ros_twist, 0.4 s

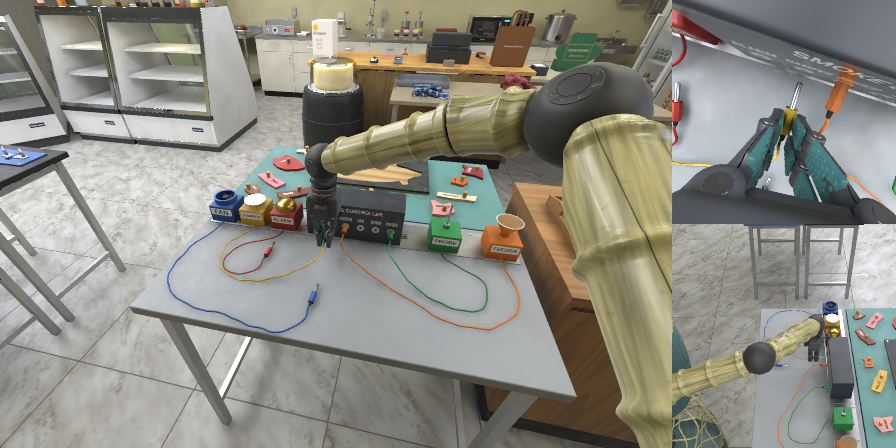R 758 218 66, 0 -1 -100, 5 -100 1, 13. Camera 133 22 616, 77 20 -61, 26 -97 0

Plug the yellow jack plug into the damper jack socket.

twist: {linear: {x: 0.008, y: 0.005, z: 0.001}, angular: {x: 0.00, y: 0.00, z: 0.00}}
gripper: {position: 0.000}
